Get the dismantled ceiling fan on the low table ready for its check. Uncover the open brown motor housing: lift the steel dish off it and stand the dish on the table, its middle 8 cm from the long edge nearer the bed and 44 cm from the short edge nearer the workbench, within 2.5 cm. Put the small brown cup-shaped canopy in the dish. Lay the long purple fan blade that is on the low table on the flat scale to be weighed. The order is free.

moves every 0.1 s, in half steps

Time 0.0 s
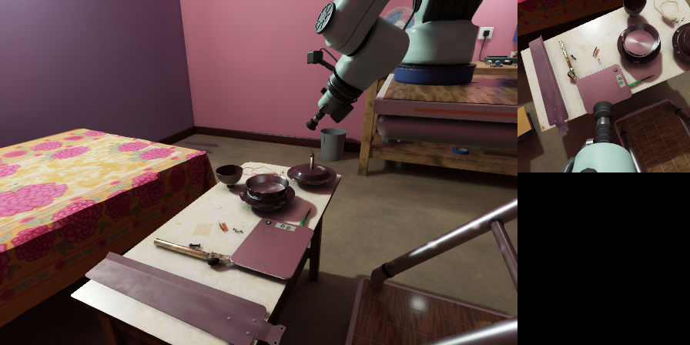C524 R527542406454579540560495580040e584421359

R502498500
R492498506500496498500
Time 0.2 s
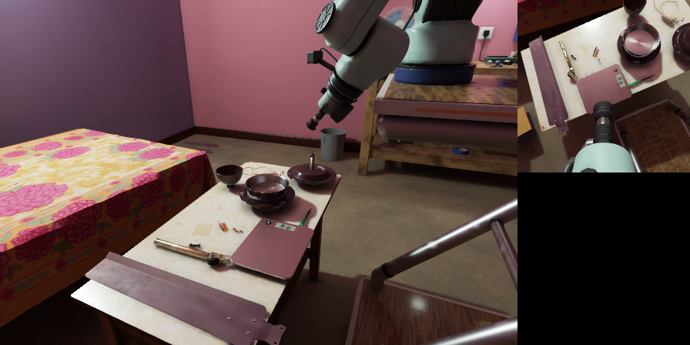C524 R527542406454579540560494580040e584421359

R476500514502492498500
R456504528506484496500
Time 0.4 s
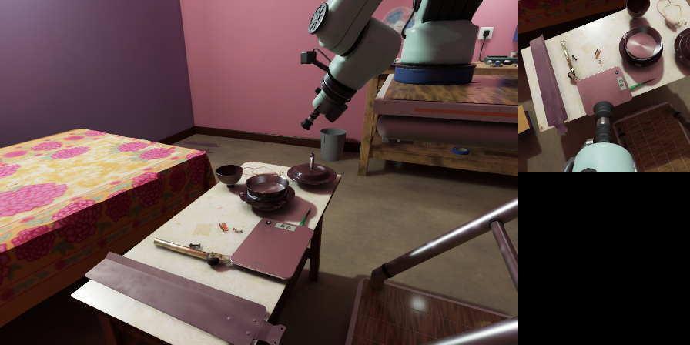C524 R523542408453579539556493582040e582422359

R440510542508476492500
R440520556508470490500
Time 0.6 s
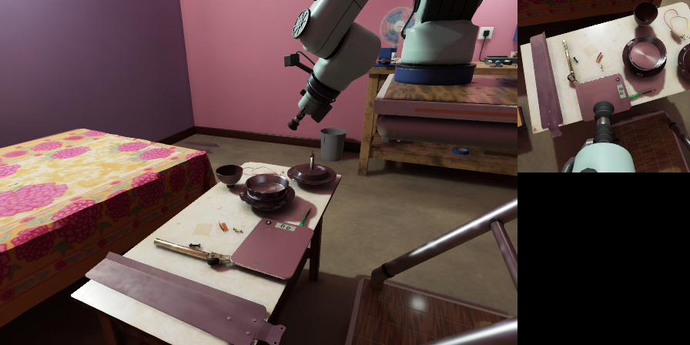C524 R516544414452580537547488587040e578427358

R450532566510468488500
R465544572510466488500
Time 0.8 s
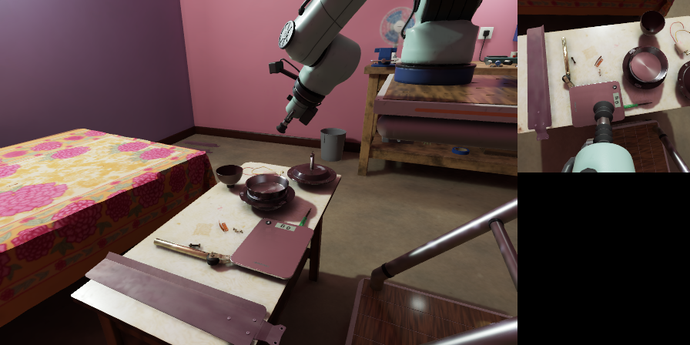C524 R512547419452580535538484591040e574439352

R481556578508466490500
R493562580508466490500
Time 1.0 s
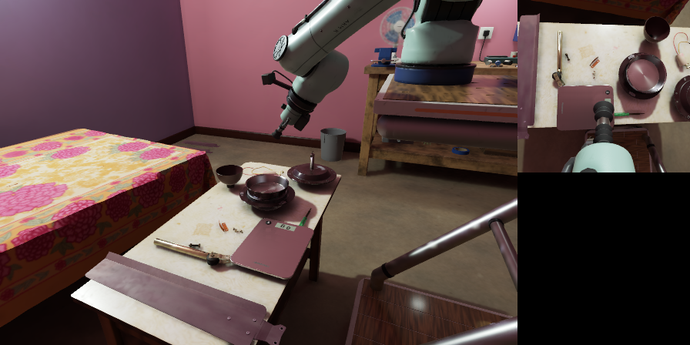C524 R509555430451582531522478595040e572460347

R497566582510468490500
R501566582510468490500
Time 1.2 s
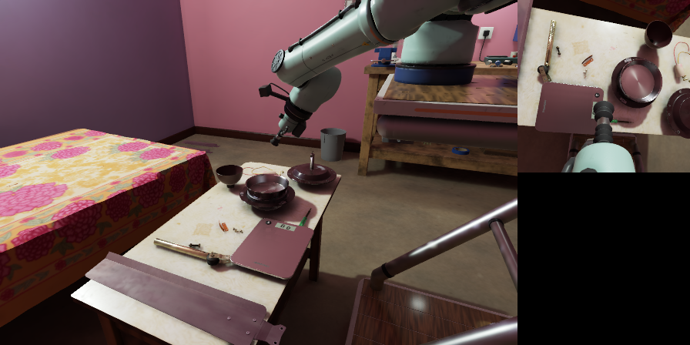C524 R509563439451583528510473596040e568479347

R503568582508468490500e456652536
R501568582508470490500e452636550
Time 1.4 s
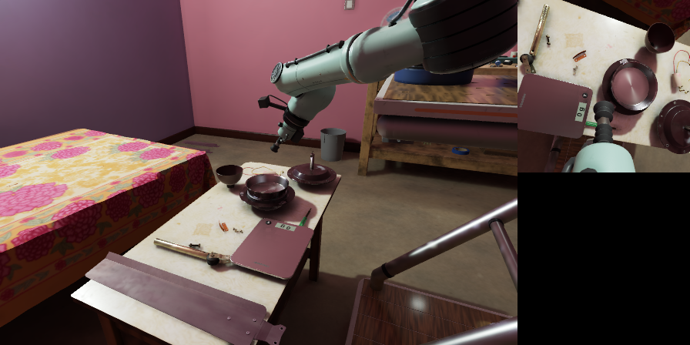C524 R509568446451583526500471596040e563495351

R501568580508470490500e432594563
R503566580508468490500e411556573
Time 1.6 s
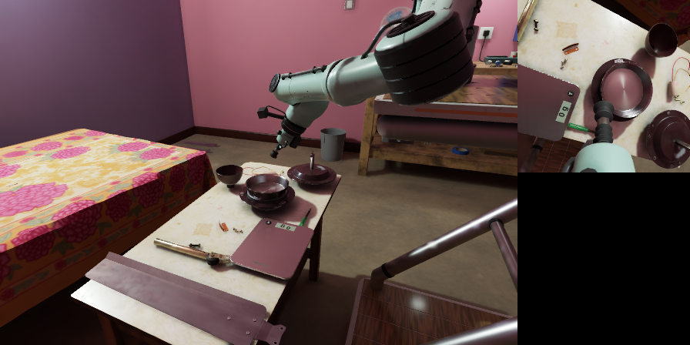C524 R509578457452585522485467593040e556506358

R503566582508468490500e405540583
R501566578508470490500e409530587
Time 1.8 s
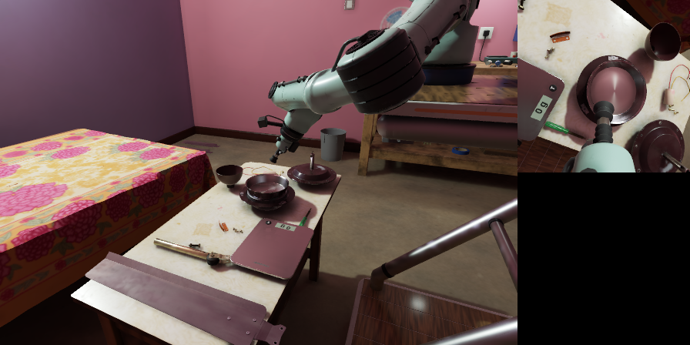C524 R509586466453586519473465590040e545511367

R501562574508472490500e415520589
R502548560506476492500e431512579
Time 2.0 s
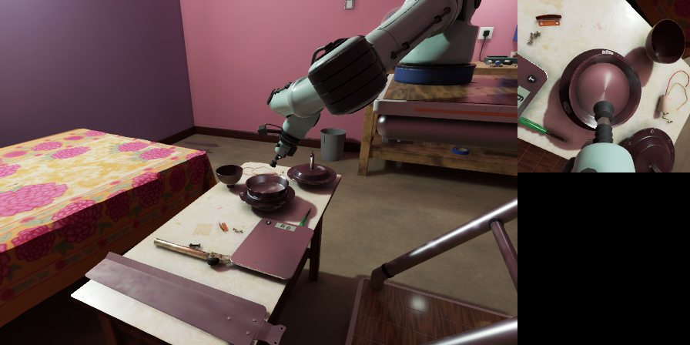C524 R509592474454587517462464585040e536513377

R504534542504484494500e452502560
R502518524504492496500e472498536
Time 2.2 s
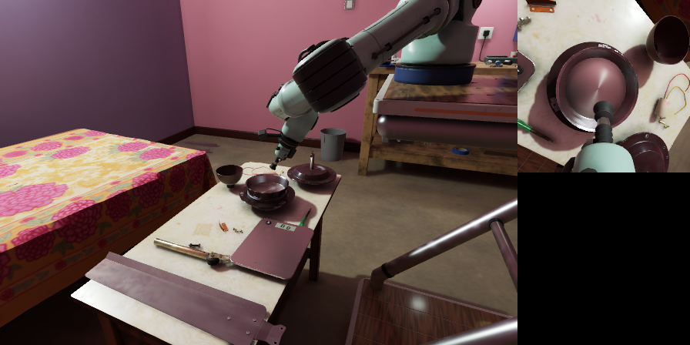C524 R510596477455588516457463583040e530514384

R500504508502496498500e488498514
R502498500
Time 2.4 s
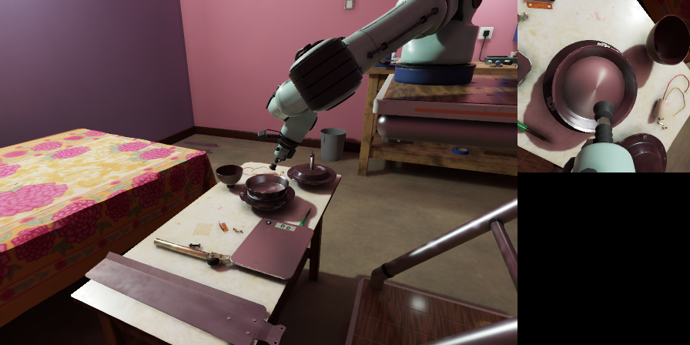C524 R509596478455588516456463582040e529514386

hold
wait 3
R502496498
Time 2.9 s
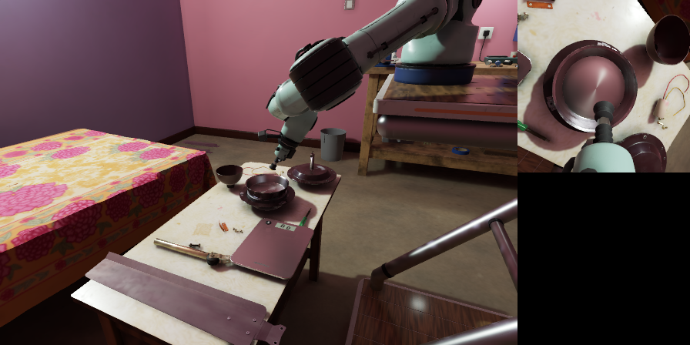C524 R509596478456588516456463582040e529514386

hold
hold
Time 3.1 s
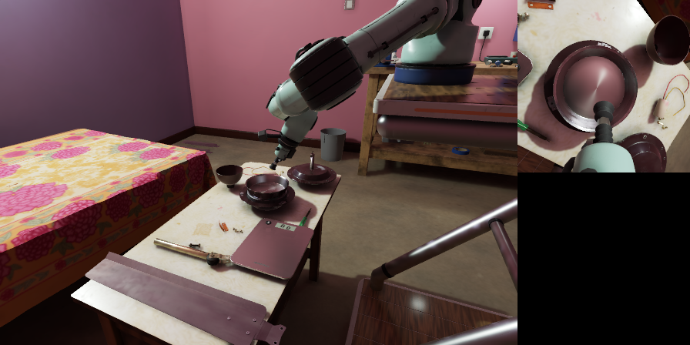C524 R509596478456588516456463582040e529513385

R502498500500500500460
R500504500498500496500e488490510
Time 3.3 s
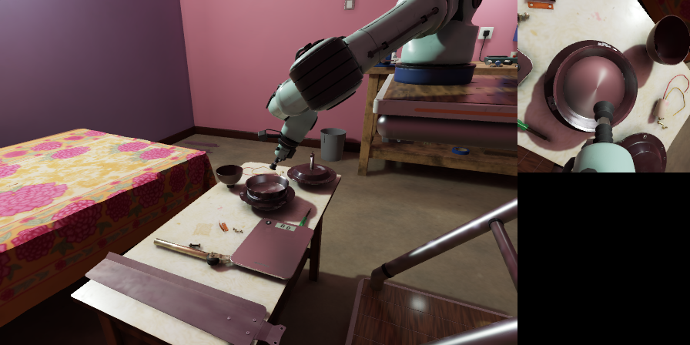C524 R510596477456588516456463582040e529513385

R498510502496500490500e474476522
R496518502492500482500e462464538
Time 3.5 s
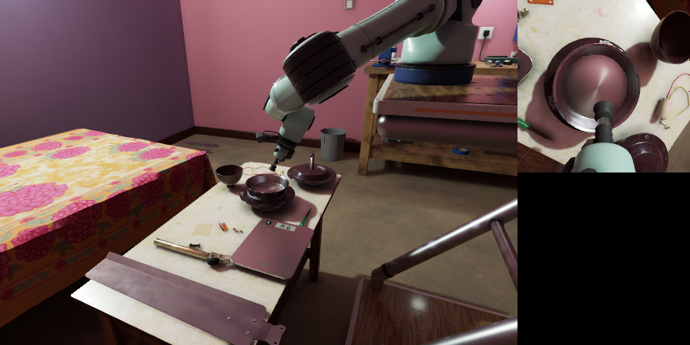C524 R509598478460591514454467583000e526511388

R494526502490500476500e452454550
R492530504490500472500e452456558
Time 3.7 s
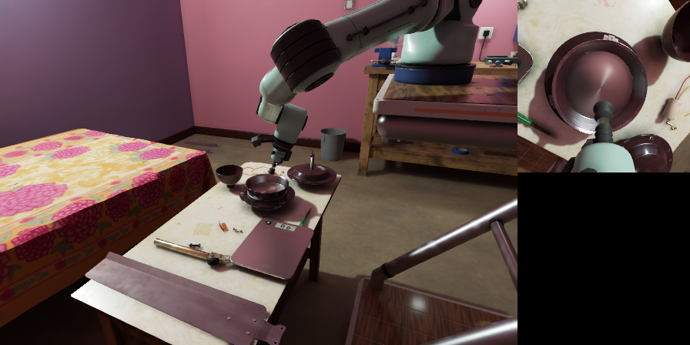C524 R508600478467594511452473584000e521506393

R490532504490500470500e464472552
R488532504490500468500e476494544
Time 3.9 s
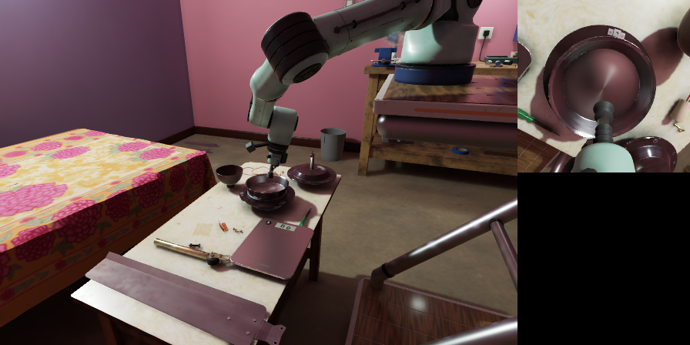C524 R507605478481598506449485585000e517503399

R490532504490500468500e486508538
R492532504492500474500e492518532
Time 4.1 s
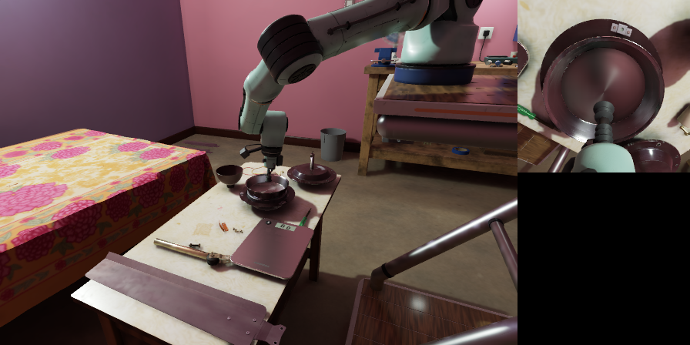C524 R506609479492600502448494585000e515504403

R494530502494500480500e498524524
R498530502496500488500e502526518
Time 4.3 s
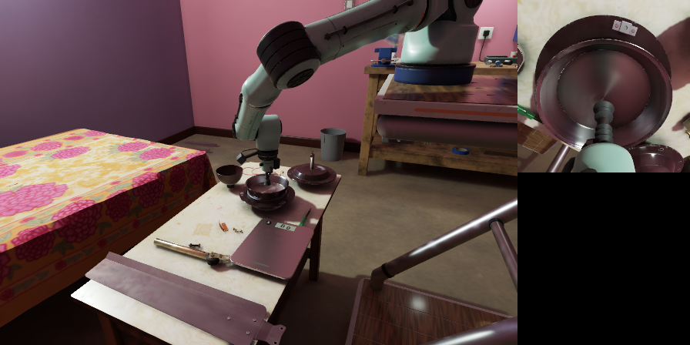C524 R505612479499600500447499585000e515506406

R500530500
R502526500
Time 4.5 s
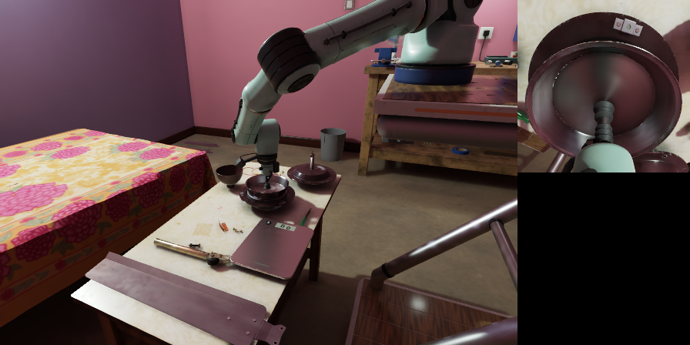C524 R505616479500600500447500585000e515509408

R502518500e496502514
hold
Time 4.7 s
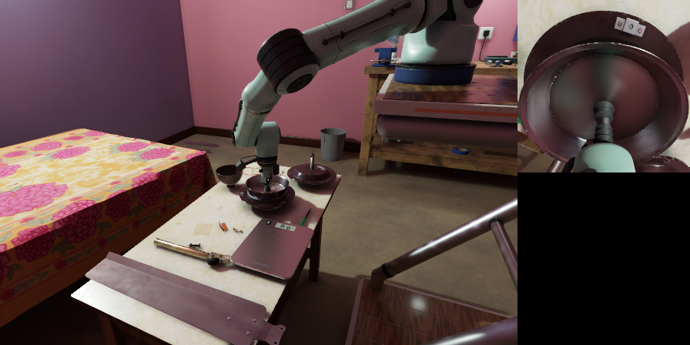C524 R505617479500600500447500585000e515509409

R502500500
R502492500e494488504
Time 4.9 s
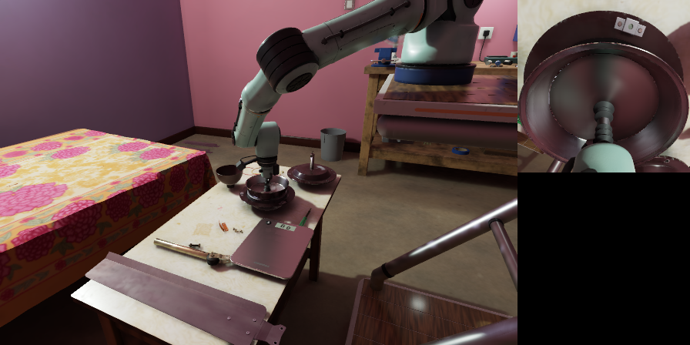C524 R505617479500600500447500585000e515509409

R502480500e490474506
R500466500
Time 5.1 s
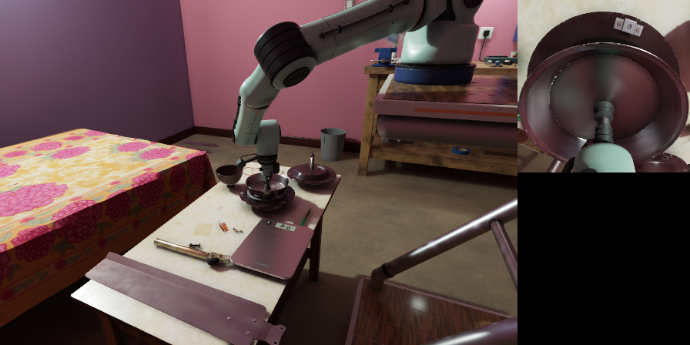C524 R505615479500600500447500585000e514506410

R502460500
R502462500
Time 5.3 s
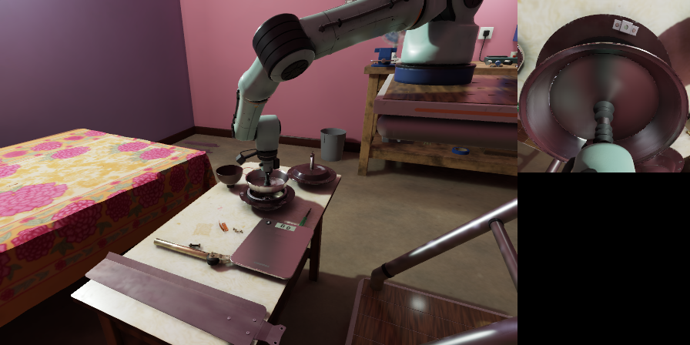C524 R505611479500600500447500585000e513503409

R500470500
R500484500
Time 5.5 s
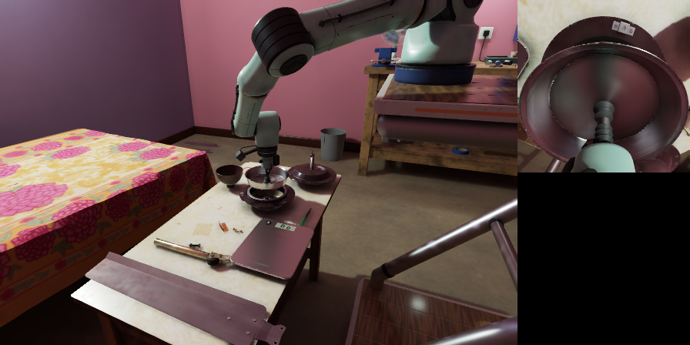C524 R505609479500600500447500585000e512500409

hold
hold
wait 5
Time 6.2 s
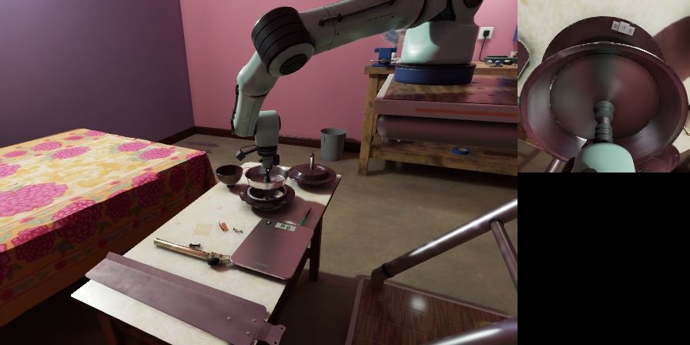C524 R505608479500600500447500585000e512500409

R486494500
R466492496e502502498
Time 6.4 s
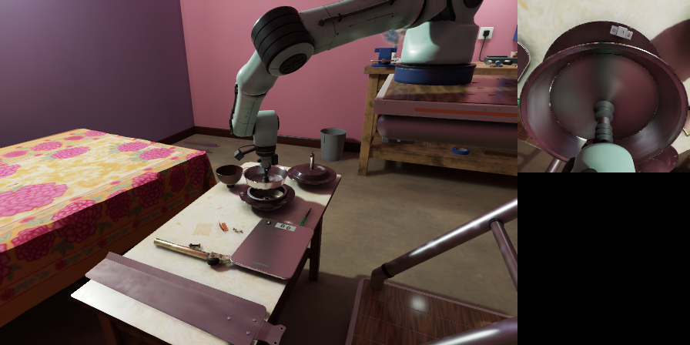C524 R503608479500600500447500585000e512500409

R442490494e502504498
R422492489500500500500e500504502
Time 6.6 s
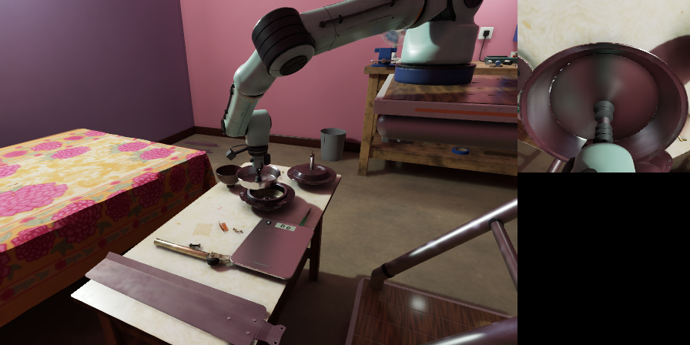C524 R495607478500600500447500585000e512500408

R410494487e500508508
R404496489e500514514
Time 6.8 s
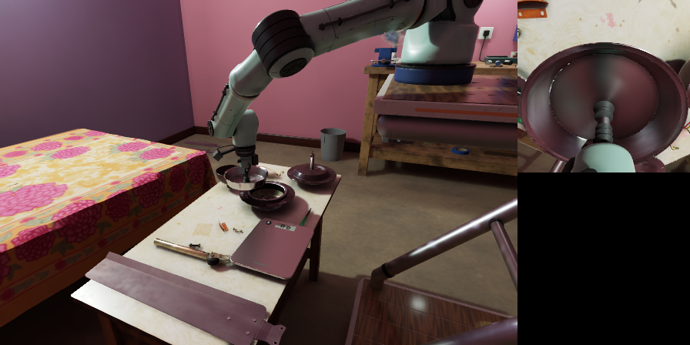C524 R485607477500600500447500585000e512501409

R402500489e498520520
R402500487e498522526
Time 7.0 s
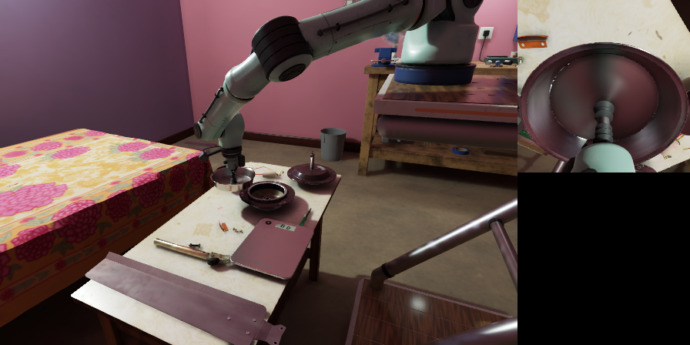C524 R474608476501600500447500585000e512504412

R406504487e498526532
R412510489e498532542
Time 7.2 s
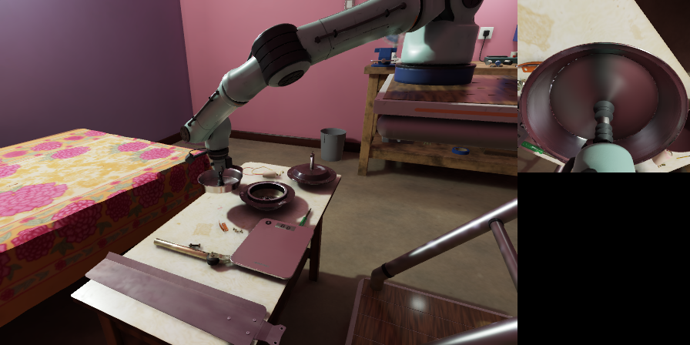C524 R466608475500600500447500585000e512507415

R434526492
R460544496
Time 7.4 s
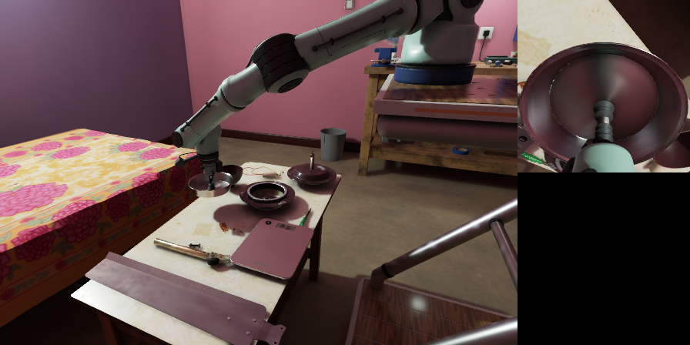C524 R457613474501600500447500585000e512511420

R482556498
R496556498e508536538
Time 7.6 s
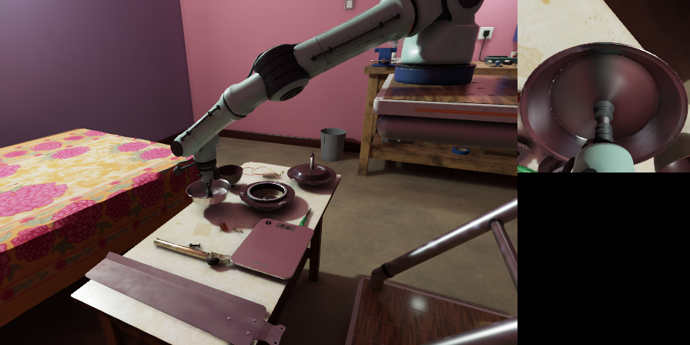C524 R455619474500600500447500585000e513516424

R502544500e506526530
R502530500
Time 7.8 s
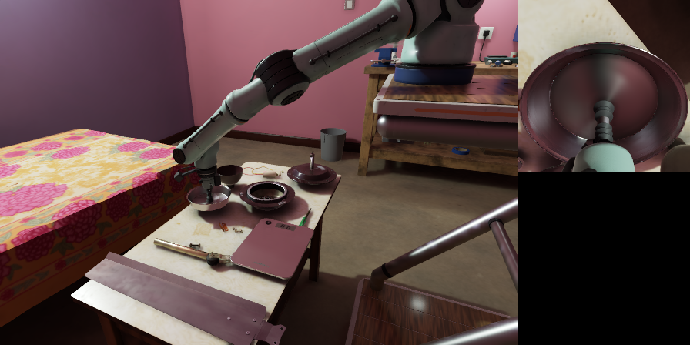C524 R455623474500600500447500585000e514519428

R502520500
R502514498
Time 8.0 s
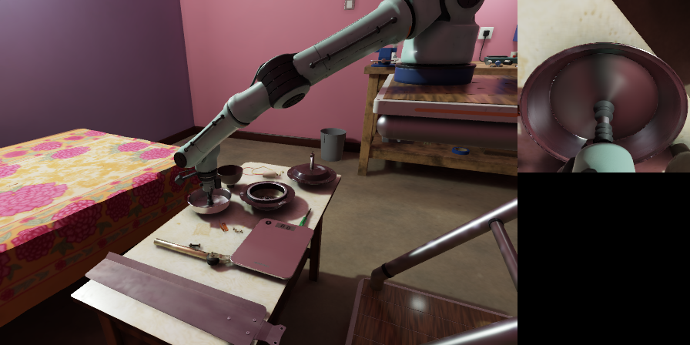C524 R455626474500600500447500585000e514521429

R500506500
hold
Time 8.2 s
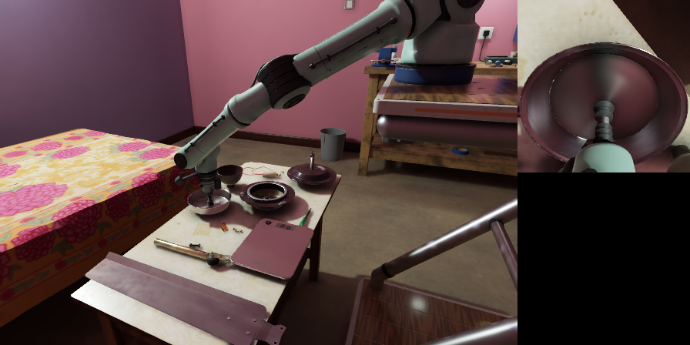C524 R455626474500600500447500585000e515522430

hold
R502502500500500500530
hold
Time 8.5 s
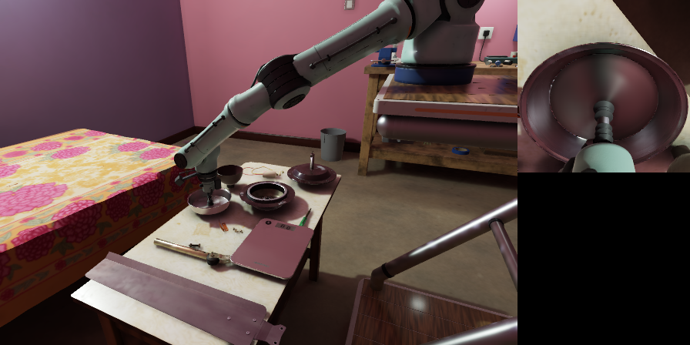C524 R455627474500600500447500585000e515522430

hold
hold
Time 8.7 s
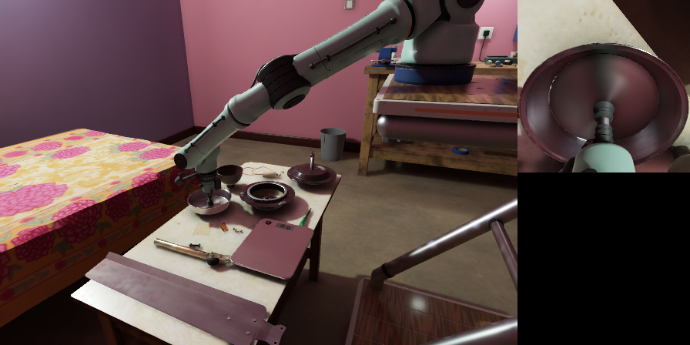C524 R455627474500600500447500585040e515522430

hold
hold
R502496500
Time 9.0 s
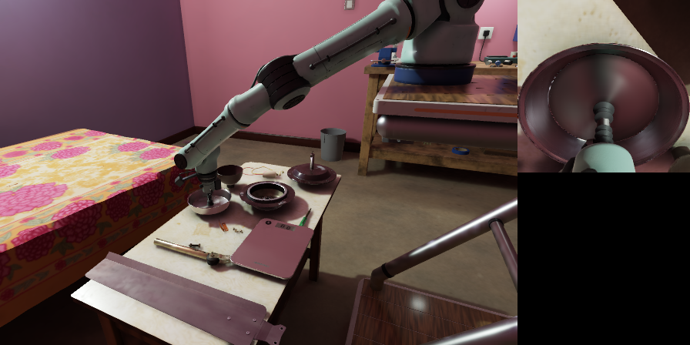C524 R455627474500600500447500585040e515522430

R502482500
R502468500502498500500
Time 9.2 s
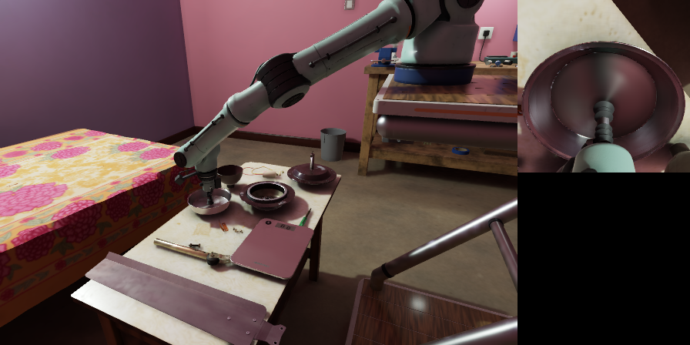C524 R456626474500600500447500585040e514521429

R502458500506488504500
R500452500510476506500
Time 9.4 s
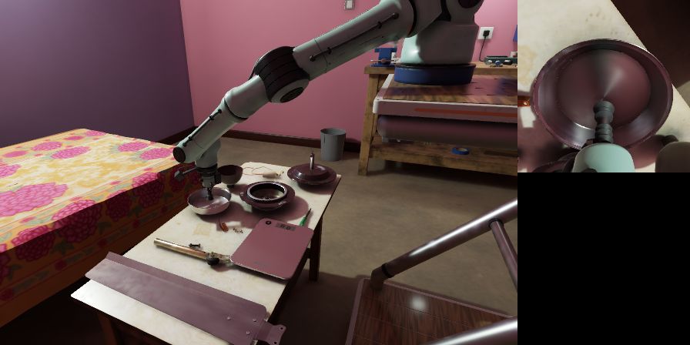C524 R456620474498600503442496581040e513517425

R500448502514470508500
R504448506514468508500
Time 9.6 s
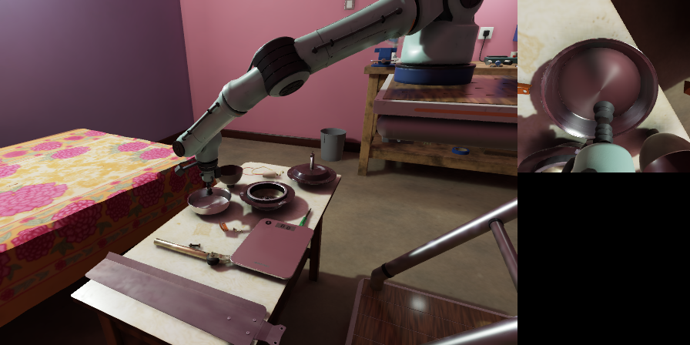C524 R456615474494600508433490574040e513512420

R510454512514468508500e502470458
R514464520516468508500
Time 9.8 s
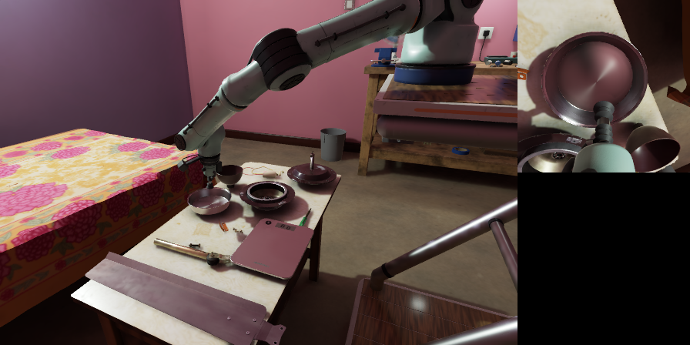C524 R457610476490599512425484564040e513509415

R518476532516468508500
R524484540516468508500
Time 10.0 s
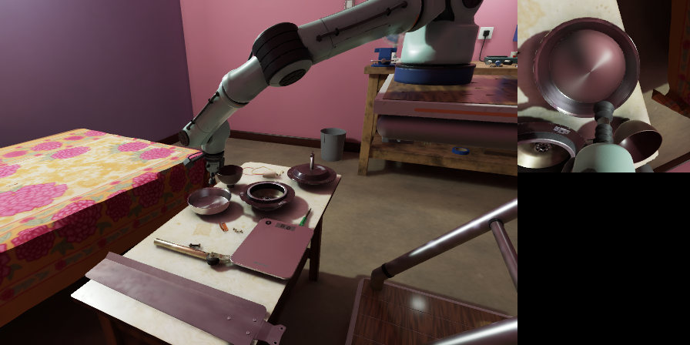C524 R458608479486598515420480556040e512506413

R528490548516468508500
R528492548516468508500e492484514
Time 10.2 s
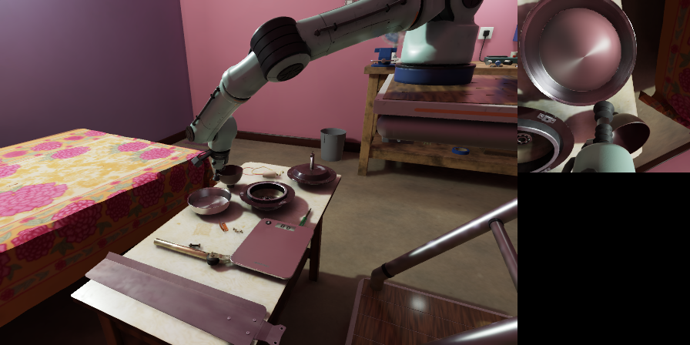C524 R462607485480596520413473541040e512504414

R528494550514468508500e490486520
R528494548514466508500e490484524
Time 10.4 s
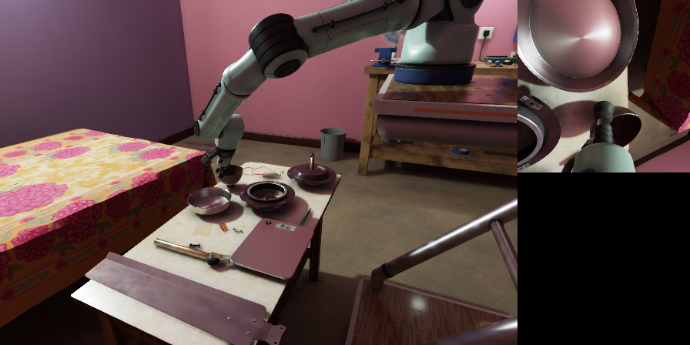C524 R464607489475594522410469532040e511502416

R530494548516466508500e490490526
R530494548516466508500e496502520
